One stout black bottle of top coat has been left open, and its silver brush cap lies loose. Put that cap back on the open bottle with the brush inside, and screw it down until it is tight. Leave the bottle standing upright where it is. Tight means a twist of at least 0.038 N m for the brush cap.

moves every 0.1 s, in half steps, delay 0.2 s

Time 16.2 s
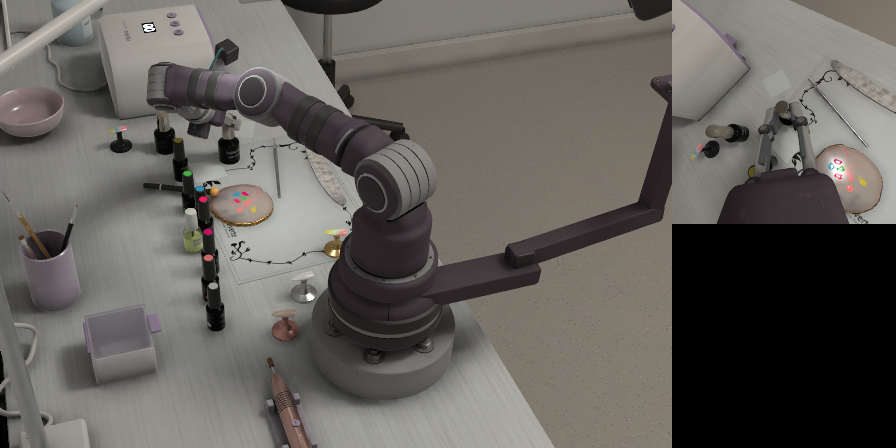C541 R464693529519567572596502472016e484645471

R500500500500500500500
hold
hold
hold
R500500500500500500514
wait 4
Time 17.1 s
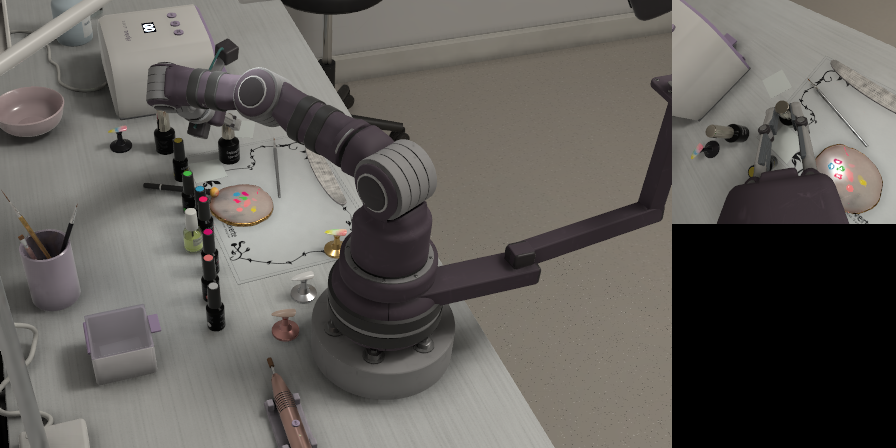C541 R464693529519567572596502472021e484645471

hold
R500502500498496501500
R501502502494484501500
R501502502491466500500
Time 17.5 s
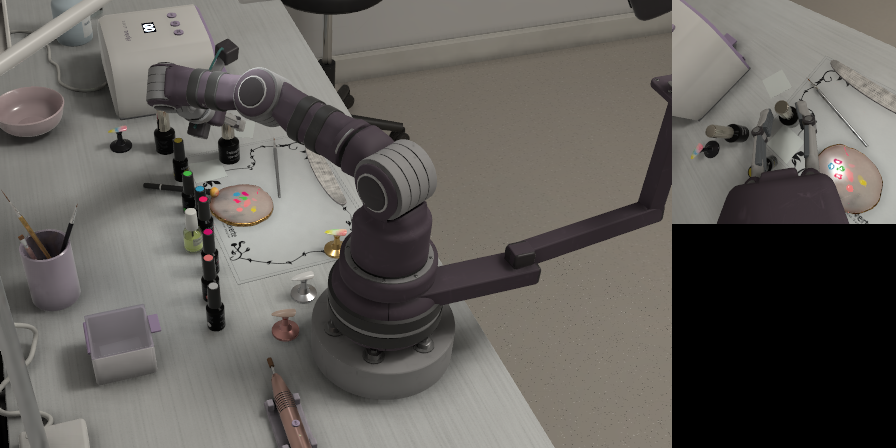C541 R464693529519567572596502472031e484645471

R502500504487440501500
R502500504484418500500e612434555
R505502504479394495500e629442548
R506502503477376492500
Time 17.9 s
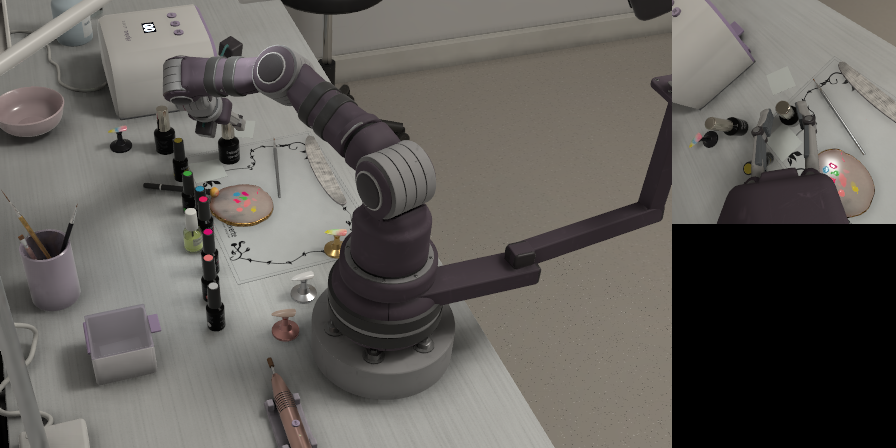C541 R464693530503571570600502494031e496636478

R506502506476364486500
R504502507480362484500
R502500508483372482500
R502502508489388483500
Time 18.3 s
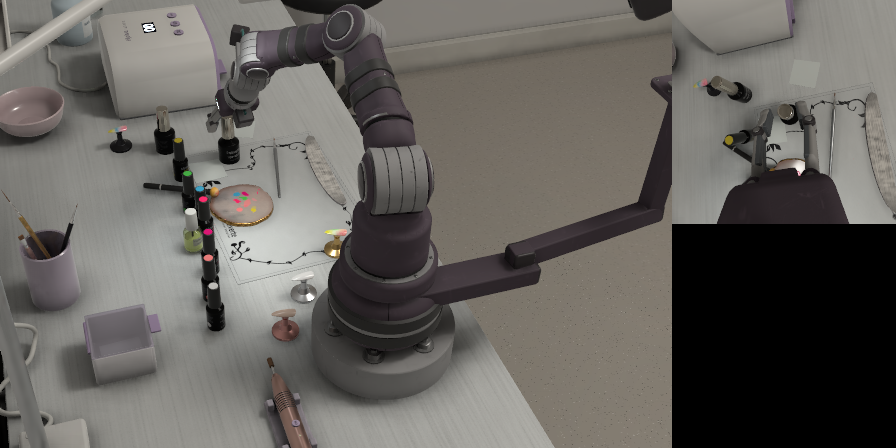C541 R465694531466581548582500558031e513631483

R503500505492412486500
R502502504496434489469
R503500501498460492500
hold
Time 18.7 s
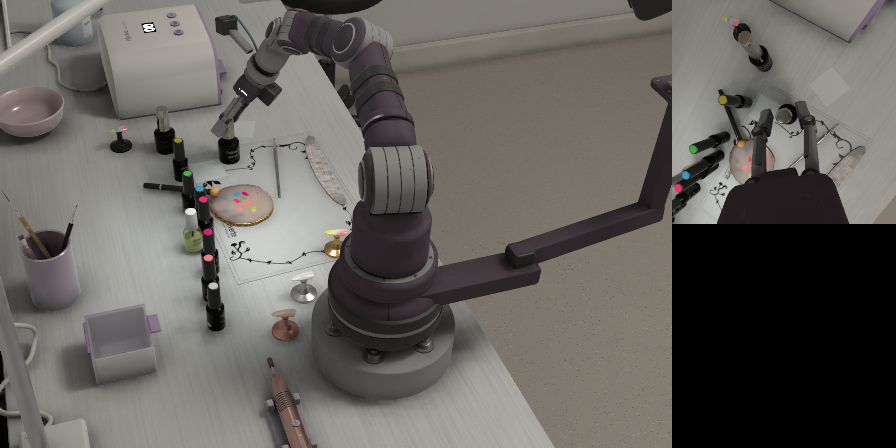C541 R465694532453587516533500594031e509640485

hold
hold
hold
hold
